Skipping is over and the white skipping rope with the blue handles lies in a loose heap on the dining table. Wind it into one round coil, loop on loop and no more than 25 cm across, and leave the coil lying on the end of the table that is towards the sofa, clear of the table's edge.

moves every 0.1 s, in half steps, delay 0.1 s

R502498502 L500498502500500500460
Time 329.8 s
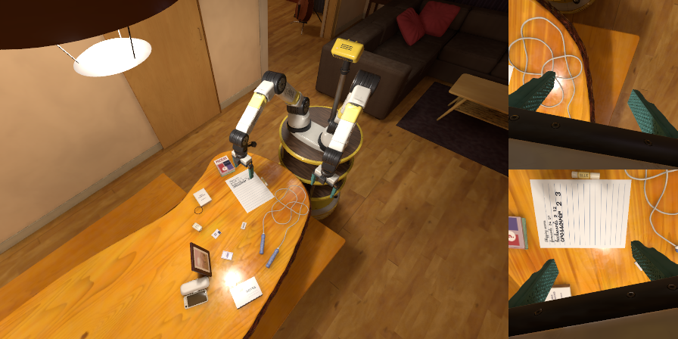C552 R472774456500600500572500430110e518677526 L577775423500600500572500430110e616659487

R499498504 L489504496500498500460
R497498508 L472512487498496500460
R494500513 L451520475498494500500
R491500517 L431526466496490501460
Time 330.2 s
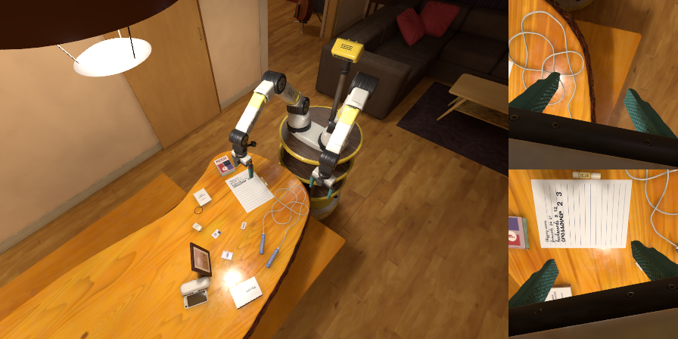C552 R471774457500600500572500430110e517677527 L571778420500600500574500432076e611661482

R488498522 L416534457496486501474
R487498526 L409536452494482501500
R485498530 L405538449493478503500
R482498533 L405538449493478505500
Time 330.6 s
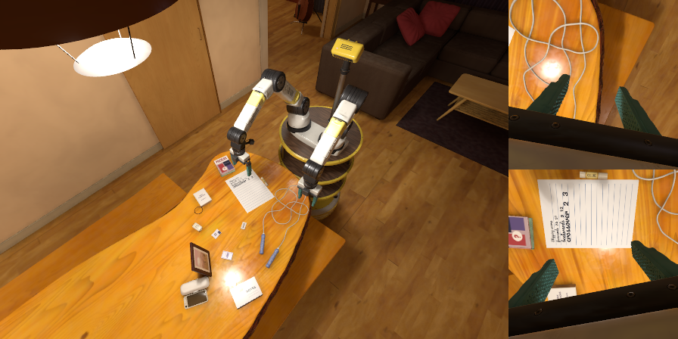C552 R468774462500600500572500430110e517675530 L551786409500600496582498443057e597669469

R480498535 L405538449491476503500
R480498535 L405538449491474503500
R481500537 L405538451491476505500
R481498537 L405538449491476505500
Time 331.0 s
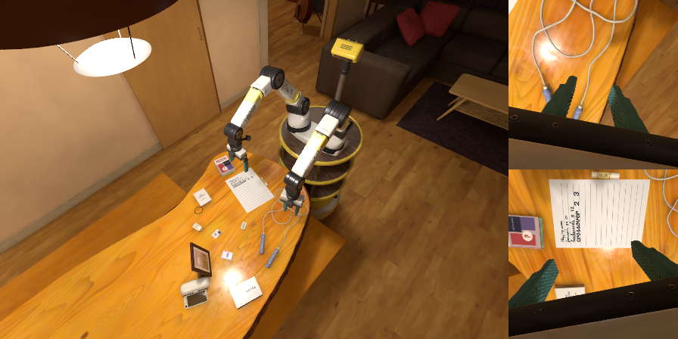C552 R463774470500600500572500430110e515674535 L530795397500600491591497460050e580682461

R482496535 L403538449493476505500
R482500535 L406538447493476505500
R482500533 L408542448491478505500
R483498530 L407546452493480507500
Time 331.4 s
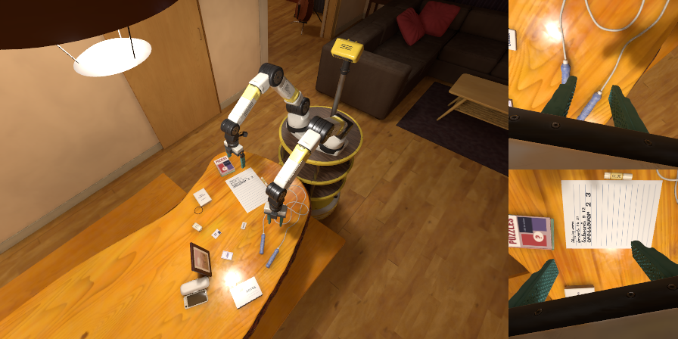C552 R459774477500600500572500430110e514672538 L508804385499599487597498477050e563700455

R485498526 L424554459493482505500
R490498521 L449564469493486503500
R493498517 L470562483495492503500
R496498513 L491550492497496504500
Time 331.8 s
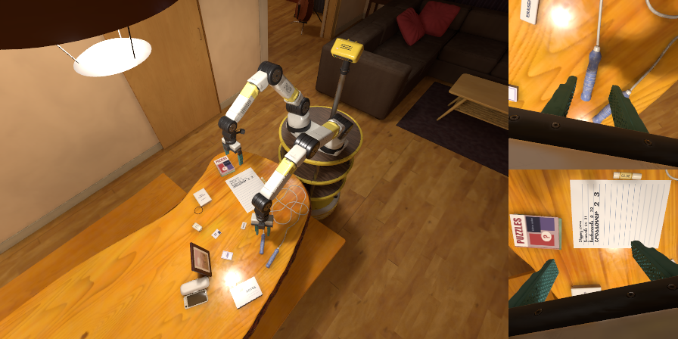C552 R456774482500600500572500430110e513672541 L495818379499599484599499487050e553720451

L502528498
L504510501
hold
hold
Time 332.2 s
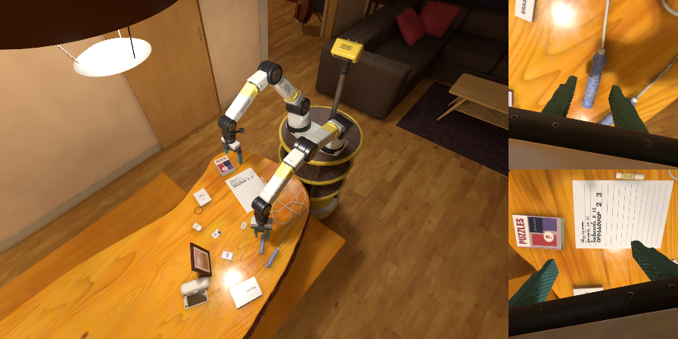C552 R456774483500600500572500430110e513672541 L495822378498598483599500488050e553722450

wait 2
R502498502
R504498503 L504496503
hold
L504496503
hold
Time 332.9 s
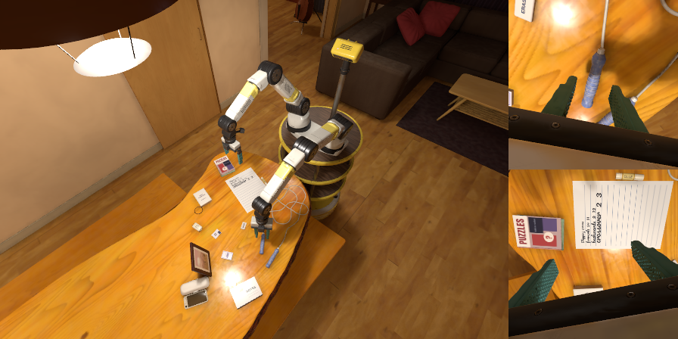C552 R456774483500600500572500430110e514672541 L495822378498598483599500488050e553721450

hold
L504518501
L504538501
L504550501500502500500
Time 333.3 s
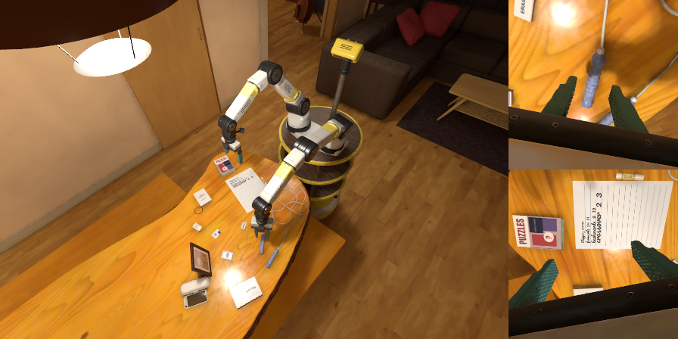C552 R456774483500600500572500430110e514672541 L496825378498599483599500488050e553724450

L504552501
L504546501
L502536500
L502520502
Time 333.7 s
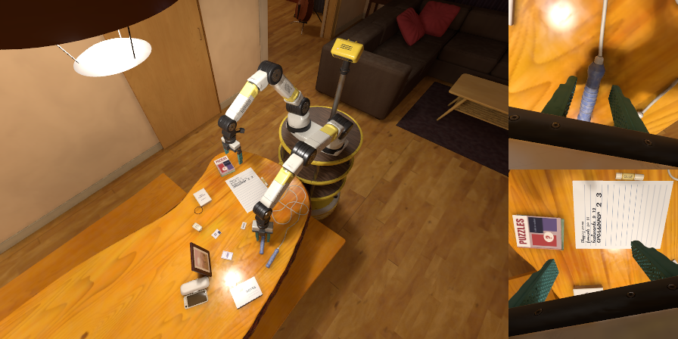C552 R456774483500600500572500430110e514672541 L496835378498599483599500487050e551730448

hold
hold
L502496500
L502498500500500500460
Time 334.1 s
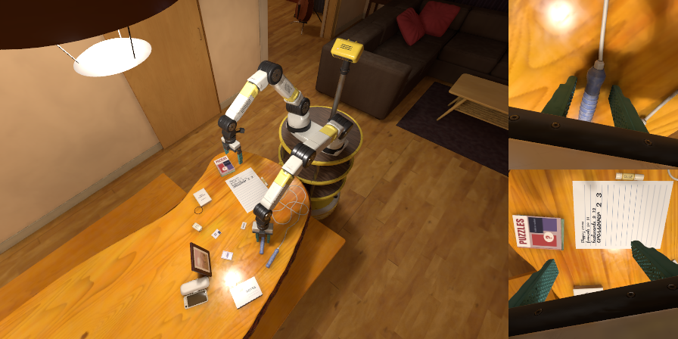C552 R456774483500600500572500430110e514672541 L496837378498599483599500487050e551731448

L502498502500500500460
L502498502500500500460
hold
L504498503500500502469
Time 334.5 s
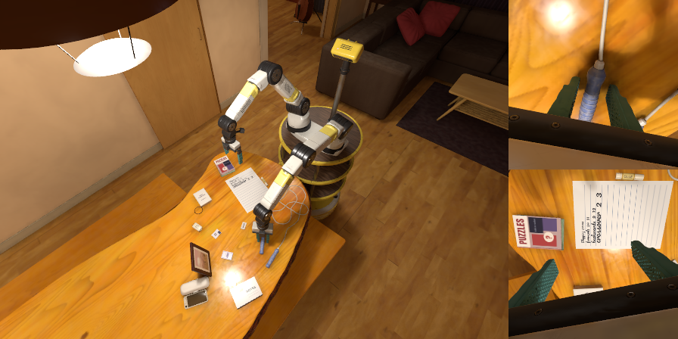C552 R456774483500600500572500430110e514672541 L496837378498599483599500487023e551731448

hold
L502498500
hold
hold
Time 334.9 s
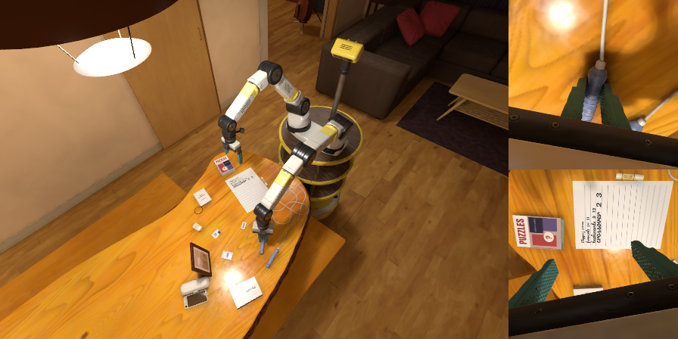C552 R456774483500600500572500430110e514672541 L496837378497598483599500487022e552730448

hold
hold
L502498502
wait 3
L502476502500502498500
L503448507500504498500
L508422514503506496500
L514404523505508495500
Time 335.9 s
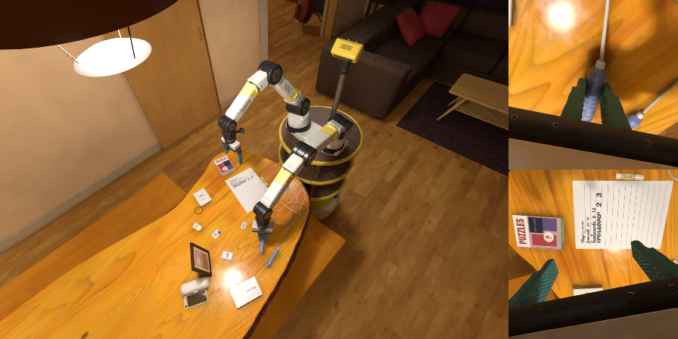C552 R456774483500600500572500430110e514672541 L497830379498599483599499485022e553723450

L522394536505512495500
L530392550505514493500
L539396557505516493500
L546402563503518492500
